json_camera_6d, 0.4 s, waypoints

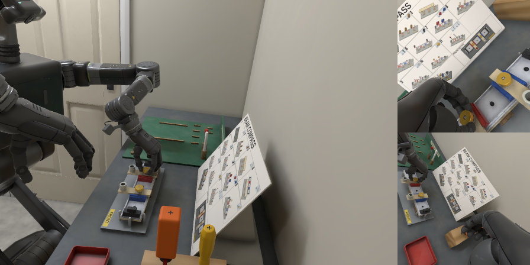R -249 64 458, -11 90 43, 84 -15 52, 64, tips 14 7 124, 21 86 126, 4 87 126, -13 87 122, -27 89 109. L -175 125 903, -11 89 44, -96 -20 17, 16, tips 17 -28 124, 24 -58 125, 6 -61 125, -10 -40 63, -21 -39 57. Base. Camera 593, 11 -90 -43
{"right": {"position": [-0.249, 0.064, 0.458], "rotation": [-0.532, -0.417, 0.737, 0.840, -0.148, 0.523], "gripper": 0.064, "thumb": [0.014, 0.007, 0.124], "index": [0.021, 0.086, 0.126], "middle": [0.004, 0.087, 0.126], "ring": [-0.013, 0.087, 0.122], "little": [-0.027, 0.089, 0.109]}, "left": {"position": [-0.175, 0.125, 0.903], "rotation": [-0.244, 0.404, -0.882, -0.964, -0.204, 0.173], "gripper": 0.016, "thumb": [0.017, -0.028, 0.124], "index": [0.024, -0.058, 0.125], "middle": [0.006, -0.061, 0.125], "ring": [-0.010, -0.040, 0.063], "little": [-0.021, -0.039, 0.057]}, "base": [0.000, 0.000, 0.000]}

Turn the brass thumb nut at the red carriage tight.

{"right": {"position": [-0.249, 0.064, 0.459], "rotation": [-0.532, -0.417, 0.737, 0.840, -0.148, 0.523], "gripper": 0.064, "thumb": [0.015, 0.007, 0.124], "index": [0.021, 0.086, 0.126], "middle": [0.004, 0.087, 0.125], "ring": [-0.013, 0.087, 0.121], "little": [-0.027, 0.089, 0.109]}, "left": {"position": [-0.175, 0.124, 0.904], "rotation": [-0.491, 0.332, -0.805, -0.864, -0.303, 0.402], "gripper": 0.001, "thumb": [0.018, -0.060, 0.111], "index": [0.021, -0.043, 0.118], "middle": [0.005, -0.045, 0.118], "ring": [-0.010, -0.040, 0.060], "little": [-0.020, -0.039, 0.054]}, "base": [0.000, 0.000, 0.000]}
